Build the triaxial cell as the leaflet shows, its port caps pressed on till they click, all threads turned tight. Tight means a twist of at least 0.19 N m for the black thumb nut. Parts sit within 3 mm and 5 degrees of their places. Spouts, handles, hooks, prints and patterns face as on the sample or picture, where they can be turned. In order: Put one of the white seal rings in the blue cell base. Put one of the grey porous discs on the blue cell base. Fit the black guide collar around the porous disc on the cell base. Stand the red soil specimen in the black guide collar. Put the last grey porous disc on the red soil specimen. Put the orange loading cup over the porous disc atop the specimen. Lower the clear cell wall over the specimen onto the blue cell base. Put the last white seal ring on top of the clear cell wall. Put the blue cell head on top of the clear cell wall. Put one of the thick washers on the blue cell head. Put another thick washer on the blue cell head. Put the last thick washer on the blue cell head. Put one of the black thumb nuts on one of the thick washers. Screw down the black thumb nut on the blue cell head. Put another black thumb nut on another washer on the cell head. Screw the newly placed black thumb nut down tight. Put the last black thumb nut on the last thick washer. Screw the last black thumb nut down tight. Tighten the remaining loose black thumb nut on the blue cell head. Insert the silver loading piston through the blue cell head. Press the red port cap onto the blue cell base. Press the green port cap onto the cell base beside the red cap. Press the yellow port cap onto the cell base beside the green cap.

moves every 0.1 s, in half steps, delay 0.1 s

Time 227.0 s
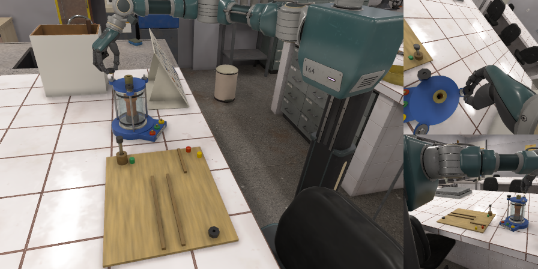C533 R418599504510599504422510438021t515529624i524565625m506565625r490542556l478541551e510550542

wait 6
R506500498
R506504498498500501500
R506506501t503514496i498491498r500501500
R504508502
R504508502
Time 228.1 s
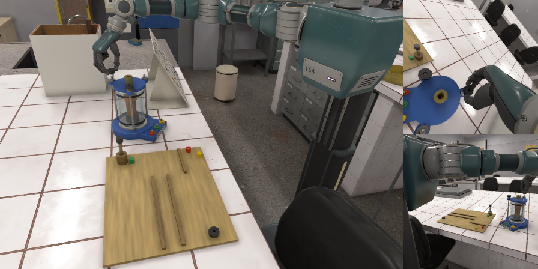C533 R419600504510599503422510438021t515529624i524565625m506565625r490542556l478541551e511551542

R504508499
R504508499
R504508499
R504506499
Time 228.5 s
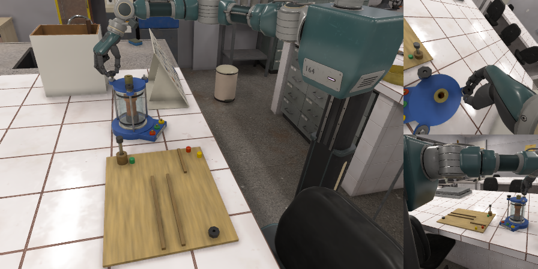C533 R419603505510599503422510438021t516529624i524566626m506564625r490543556l478541551e511551542

R504506499t500514496
R504508499
R503508498
R505506496
